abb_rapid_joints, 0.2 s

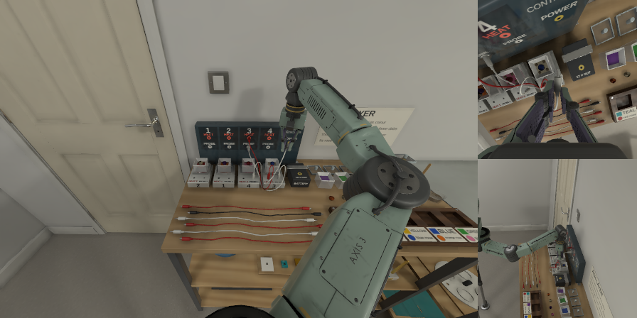R joints 53 106 -76 68 98 -105 39, 809 -180 997, 6 -1 -100, -36 -93 -1, 10. Torso joints 598. Base. Camera 243 2 1343, 81 1 -59, 2 -100 0
MoveAbsJ [52.7,105.5,-75.9,67.9,98.0,-105.4,39.0], vmax, fine, tool0;
g_MoveTo 10.5;
Set_torso [598.3];
Set_base [0.0,0.0,0.0];

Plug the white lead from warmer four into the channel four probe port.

MoveAbsJ [46.7,104.4,-77.4,63.2,95.6,-103.3,24.5], vmax, fine, tool0;
g_MoveTo 0.0;
Set_base [0.1,0.0,0.0];
